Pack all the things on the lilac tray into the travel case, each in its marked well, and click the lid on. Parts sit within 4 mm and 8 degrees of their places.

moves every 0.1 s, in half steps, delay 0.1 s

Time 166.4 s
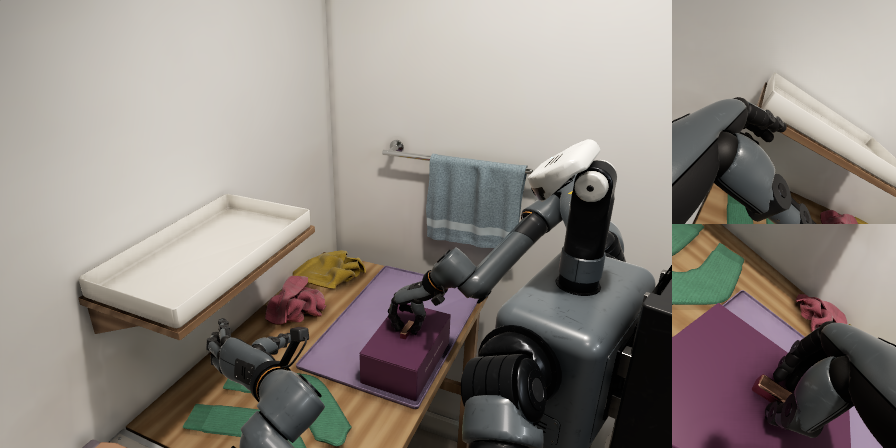C526 R537721547499600500414499552024t517527624i525567625m506567625r487540567e638643569 L459654455510528595599509487096t517513622i529394623m506393625r482393621e533691355

R500500500e517554496
Re517554494
Re518556492
R498500499e514556491
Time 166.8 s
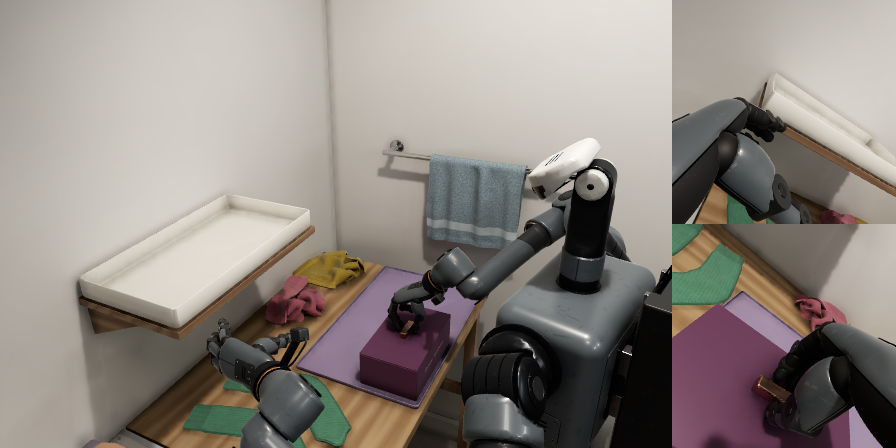C526 R538721547499600500414499552024t517527624i525567625m506567625r487540567e642655568 L459655455510528595599509487096t517513622i529394623m506393625r482393621e534691355

R498500499501500503500e514560486
Re513562484
R500500500e511568478
R499498502e509574473
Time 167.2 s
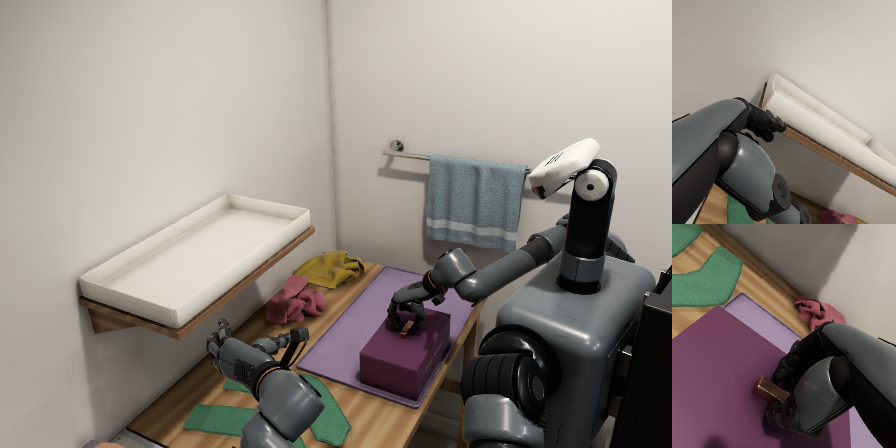C526 R537721547498600500414498551024t517527624i525567625m506567625r487540567e645667565 L459655455510528595599509487096t517513622i529394623m506393625r482393621e533691355

Re504578467
Re502580462
Re498580456
R499500502e494580450
